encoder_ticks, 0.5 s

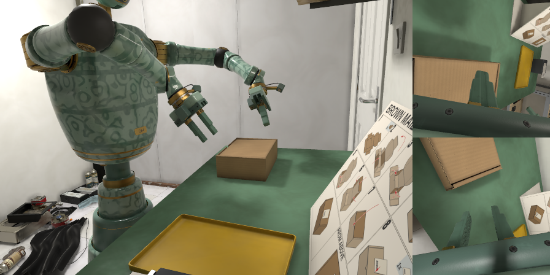R joints 101 19 -117 122 66 -81 49, 444 -26 159, 57 17 -81, 82 -1 57, 36. L joints 88 58 -103 99 109 -35 49, 546 206 158, 40 -56 -72, 0 -79 61, 0. Torso joints 387. Base. Camera 870 -749 349, -50 83 -23, 86 50 -6
3201,2266,721,3432,2798,1123,2607,36,3048,2705,881,3172,3286,1652,2600,0,387,0,0,2048

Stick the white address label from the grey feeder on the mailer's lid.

3200,2267,721,3432,2797,1124,2607,36,3049,2705,880,3173,3283,1652,2604,0,387,2,-10,2028
